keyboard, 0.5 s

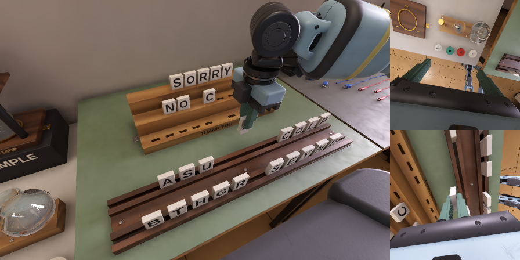R 128 307 325, 0 100 -1, 40 0 -92, 11. L -463 174 21, 0 100 0, 91 0 41, 110. Base. Head -24 46. Camera 1291, 0 72 69, 100 0 0

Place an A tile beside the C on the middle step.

R> a29 r16 w112 x11
